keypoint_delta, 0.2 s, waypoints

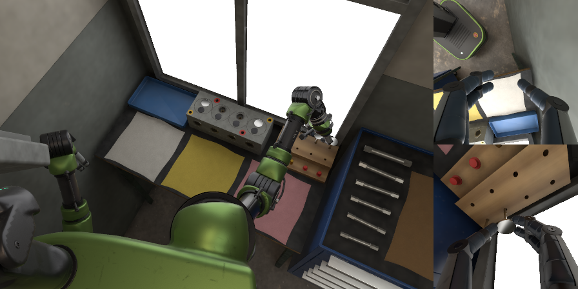R 302 1131 575, 16 98 14, -59 -1 81, 25, tips 0 -22 145, 12 20 146, -12 21 147. L -560 1033 462, 0 100 0, -69 0 72, 40, tips 0 29 146, 12 -28 147, -12 -28 147. Base. Camera 1247, -6 90 44, 100 7 0

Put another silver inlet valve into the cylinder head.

R500485500491500513508501488t500511497i500492498m500489497 L500501499503499498496499504t500500500i500500500m500500500 B500500500
